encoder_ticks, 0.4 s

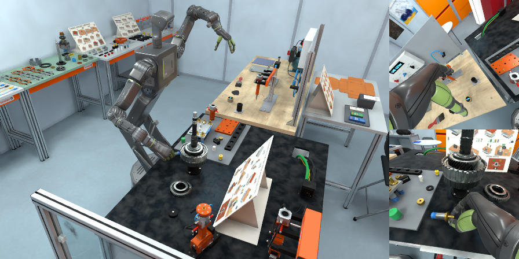R joints -17 47 36 86 86 -68 -8, 374 -512 888, 11 54 -83, 97 -23 -1, 0, tips 15 37 124, 16 57 125, 7 45 63, -10 43 56, -22 41 51. L joints -8 136 41 114 114 -66 51, 408 213 1283, 0 0 -100, -100 0 0, 96, tips 15 12 123, 21 -106 124, 4 -106 125, -13 -107 122, -28 -104 102. Torso joints 467. Base. Camera 940 -1587 1834, -31 78 -54, 92 39 3
1852,2578,2462,3028,3027,1275,1959,0,15,37,124,16,57,125,7,45,63,-10,43,56,-22,41,51,1952,3596,2514,3347,3345,1297,2633,96,15,12,123,21,-106,124,4,-106,125,-13,-107,122,-28,-104,102,467,0,0,2048

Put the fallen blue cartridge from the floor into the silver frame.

1813,2617,2460,3140,2942,1282,1999,0,17,50,120,18,43,120,7,45,63,-10,44,55,-21,41,51,1952,3595,2514,3347,3345,1296,2633,96,15,12,123,21,-106,124,4,-106,125,-13,-107,122,-28,-104,102,467,0,0,2048
